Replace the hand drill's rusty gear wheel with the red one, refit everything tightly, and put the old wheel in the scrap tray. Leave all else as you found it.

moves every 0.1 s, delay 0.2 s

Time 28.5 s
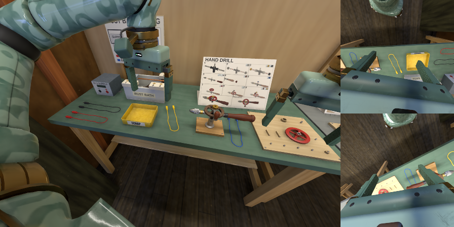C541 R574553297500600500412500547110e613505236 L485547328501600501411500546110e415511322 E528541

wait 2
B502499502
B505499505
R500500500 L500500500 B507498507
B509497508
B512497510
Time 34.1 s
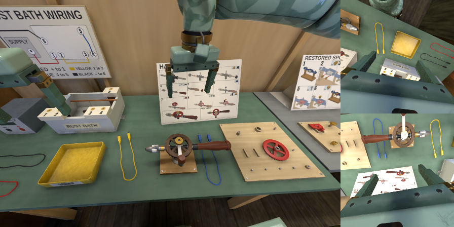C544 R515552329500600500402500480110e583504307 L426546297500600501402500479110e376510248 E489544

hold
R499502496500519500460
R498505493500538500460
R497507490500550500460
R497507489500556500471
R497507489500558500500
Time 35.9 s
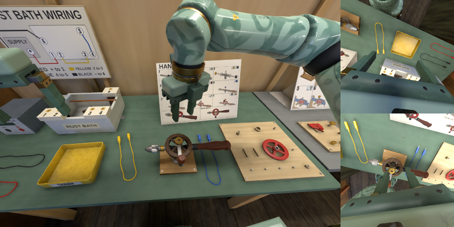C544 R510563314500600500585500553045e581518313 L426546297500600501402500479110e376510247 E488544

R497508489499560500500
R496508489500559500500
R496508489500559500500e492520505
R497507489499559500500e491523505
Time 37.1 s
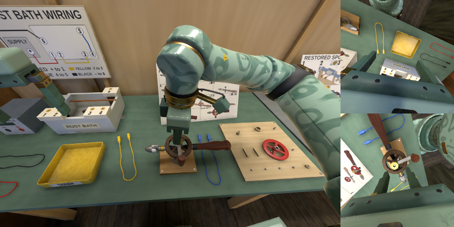C544 R506572303500600500487500401045e574537318 L426546297500600501402500479110e376509247 E488544

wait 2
R502509501500499500493
R504519503
R504522504
R503519503
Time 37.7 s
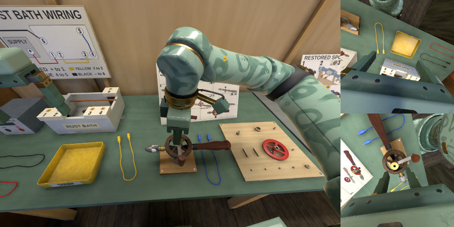C544 R506573303500600500488500401038e574538318 L426546297500600501402500479110e376509248 E488544

R502516501
R501512500
hold
R500501500500500500462
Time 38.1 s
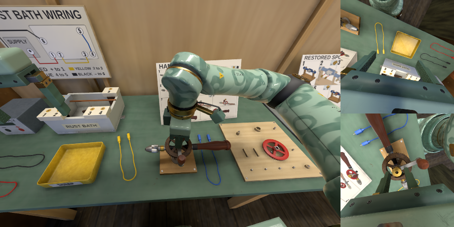C544 R507581305500600500488500401038e577544317 L426546297500600501402500479110e376509247 E488544

hold
hold
hold
R500500499500496500500
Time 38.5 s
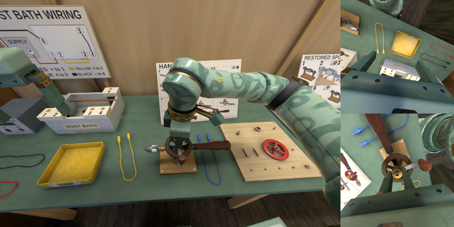C544 R507584305500600500488500401026e577545317 L426546297500600501402500479110e376509247 E488544

R500500499500475500500
R500500499500453500500
R500500499500441500500
R500500499500439500500
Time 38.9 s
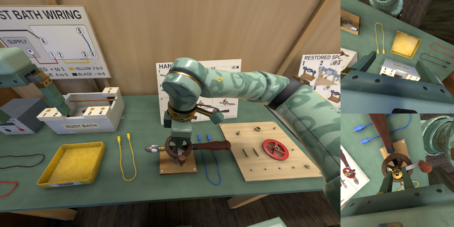C544 R507583305500600500503500400025e577544317 L426546297500600501402500479110e376510247 E488544

R500500499501439500500
R500500499501440500500
R500500498500439500500
R500500498500440500500
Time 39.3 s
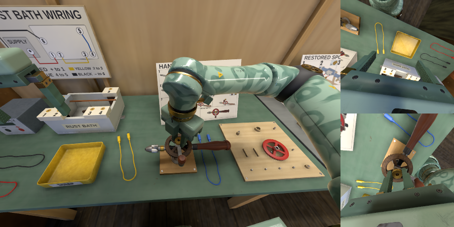C544 R507583305500600500579500438025e578537317 L426546297500600501402500479110e376510247 E488544

R500500498500441500500
R500500498500440501500
R500500498500439501500
R500500498501440500500
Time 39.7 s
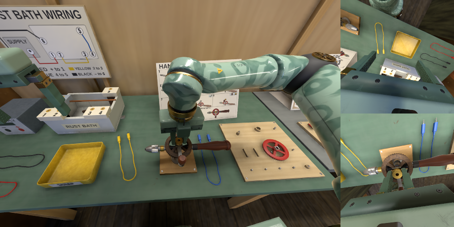C544 R507583305500600500597500523025e579530316 L426546297500600501402500479110e376510247 E488544

R500500498501439500500
R500500498500439500500
R500500498500440500500
R500500498500440500500
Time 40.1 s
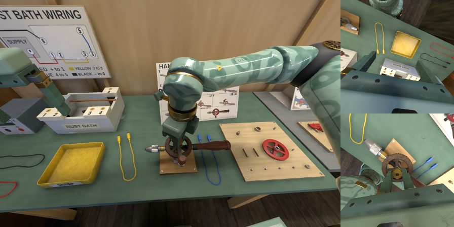C544 R507583305500600500552500585025e579525315 L426546297500600501402500479110e376509247 E488544

R500500498500439500500
R500500499500440500500
R500500499500439500500
R500500499501439501500
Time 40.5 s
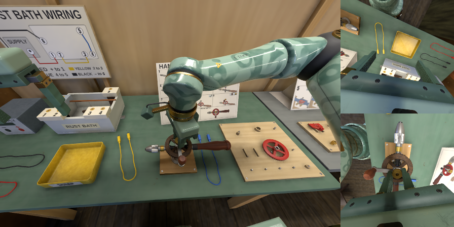C544 R507583305500600500466500594025e579520314 L426546297500600501402500479110e376509247 E488544

R500500499500440501500
R500500499500441500500
R500500499501440500500
R500500499500444500510
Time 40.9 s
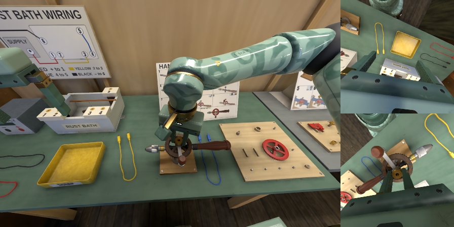C544 R507583305500600500405500531025e578516313 L426546297500600501402500479110e376509247 E488544

R500500499500465500509
R500499499500492500500
R500499499500523500500
R500499500500548500500
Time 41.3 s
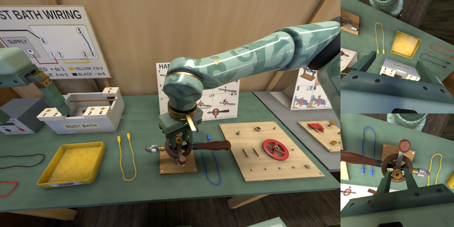C544 R507583305500600500413500451035e578514313 L426546297500600501402500479110e376510247 E488544

R500500500500559500500
R500500500500560500500
R501500500500561500500
R500499500500561500500
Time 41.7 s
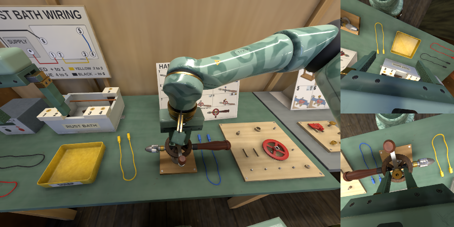C544 R507583305500600500400500503034e578516313 L426546297500600501402500479110e376509247 E488544

R500499499500560500500
R500500499500560500500
R501500499500560500500
R500500500500560500500
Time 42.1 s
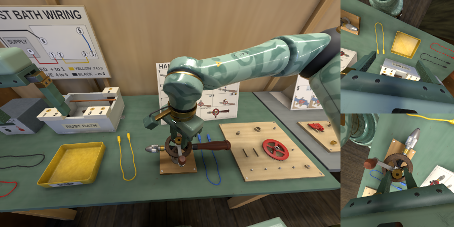C544 R507583305500600500431500573034e579519314 L426546297500600501402500479110e376509247 E488544

R500500500500560500500
R500500499500560500500
R500500499500560500500
R500500500500560500500
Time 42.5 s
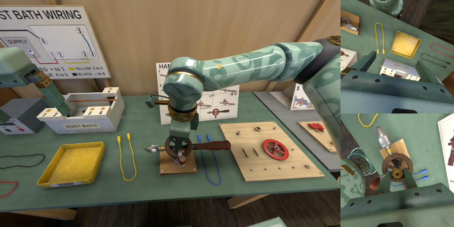C544 R507583305500600500525500597034e579524315 L426546297500600501402500479110e376509247 E488544

R500499500500560500500
R500499499500560500500
R500500499499560500500
R500500499499560500500
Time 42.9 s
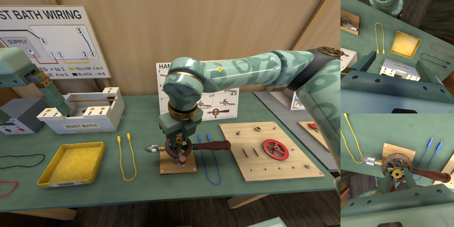C544 R507583305500600500591500541034e579529316 L426546297500600501402500479110e376509247 E488544

R501500500500560500500
R500500500500560500500
R500500500500560500500
R500500499499560500500
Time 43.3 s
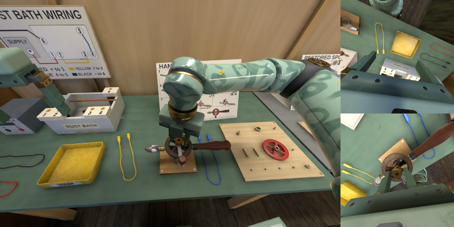C544 R507583305500600500589500454034e579534317 L426546297500600501402500479110e376509247 E488544

R500500499499560500500
R500500500500556499500
R500500500500535499500
R500500499500512500483
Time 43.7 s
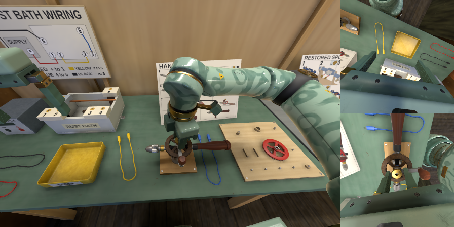C544 R507583305499600500519500402034e578541317 L426546297500600501402500479110e376509247 E488544

hold
R501499499500498500500
hold
hold
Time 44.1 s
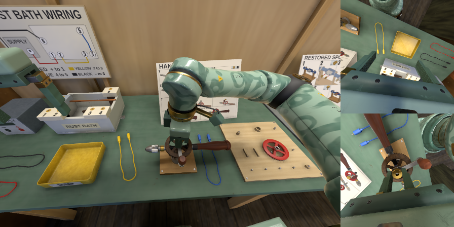C544 R507583305500600500487500401026e577543317 L426546297500600501402500479110e376509247 E488544

R501499499500475500500
R501499499500450500500e502490500
R501499499500440500500
R501499499501440500500
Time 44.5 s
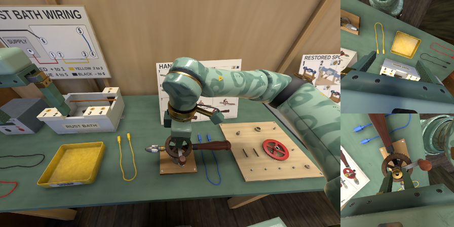C544 R507583305500600500503500400026e578542317 L426546297500600501402500479110e376509247 E488544

R501499499501440500500
R500499499501439500500
R500499499501439500500
R500499499501439500500
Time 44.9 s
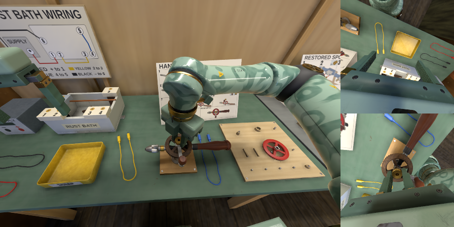C544 R507583305500600500579500439026e579536317 L426545297500600501402500479110e376509247 E488544

R500499499501439500500
R500499499500440500500
R500499499500440500500
R500499499500440501500
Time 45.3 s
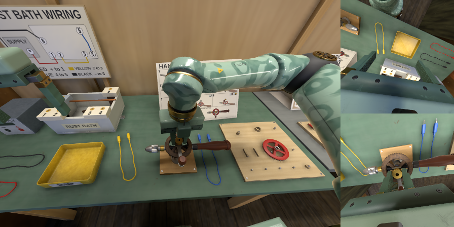C544 R507583305500600500597500525026e579530316 L426545297500600501402500479110e376509247 E488544

R500499499500439501500
R500499499501440500500
R500499499500441500500
R500499499500440500500
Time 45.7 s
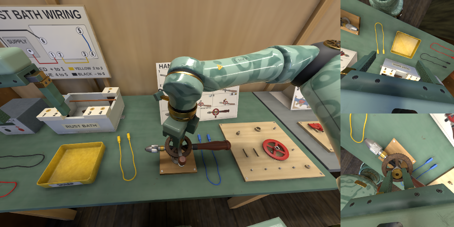C544 R507583305500600500541500591026e579524315 L426545297500600501402500479110e376509247 E488544

R500499498500439500500
R500499498500440500500
R500499498500439501500
R500499498500440501500
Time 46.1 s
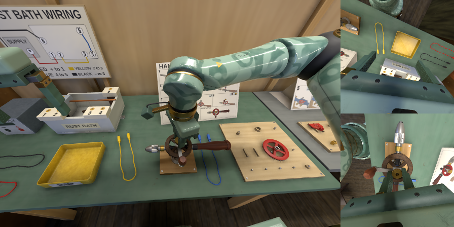C544 R507583305500600500455500589026e579520314 L426545297500600501402500479110e376509247 E488544

R500499498501440500500
R500499498501440500500
R500499498500440500500
R500499498500443500510
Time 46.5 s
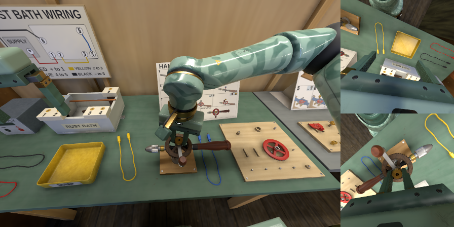C544 R507583305500600500402500519026e578516313 L426545297500600501402500479110e376509247 E488544

R500499498500465500508
R500499499500492500500
R500499500499524500500
R501500500499548500500
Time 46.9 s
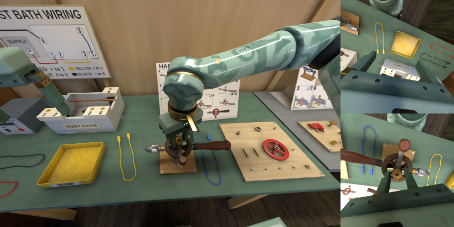C544 R507583305500600500415500448034e578513313 L426545297500600501402500479110e376509247 E488544

R501500500500558500500
R500499499500561500500
R500499499500560500500
R500500500500560500500
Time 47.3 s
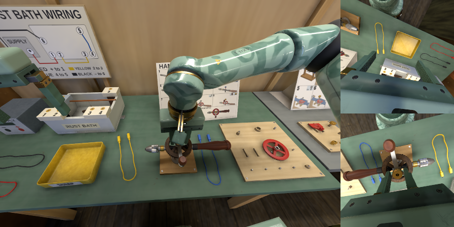C544 R507583305500600500400500502034e578515313 L426545297500600501402500479110e376509247 E488544

R500500500500560500500
R500499500500560500500
R500500499500560500500
R500500499500560500500
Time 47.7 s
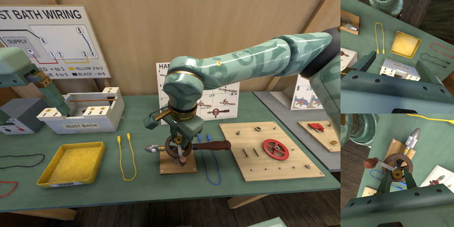C544 R507583305500600500440500580034e579519314 L426545297500600501402500479110e376509247 E488544

R500500500500560500500
R500499500500560500500
R500500499500560500500
R500500499500560500500
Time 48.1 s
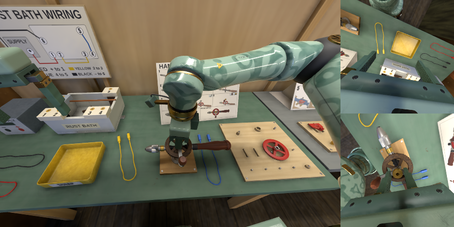C544 R507583305500600500525500597034e579523315 L426545297500600501402500479110e376509247 E488544

R500500499500560500500
R501500500500560500500
R501500500500561500500
R500499499500560500500
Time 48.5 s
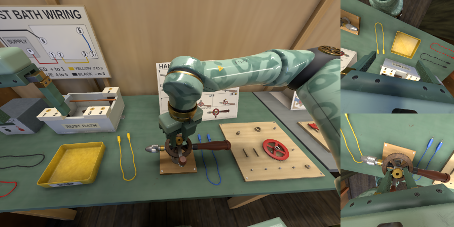C544 R507583305500600500591500541034e579528316 L426545297500600501402500479110e376509247 E488544

R500500499499559500500
R500500500499560500500
R500500500500560500500
R500500499500560500500
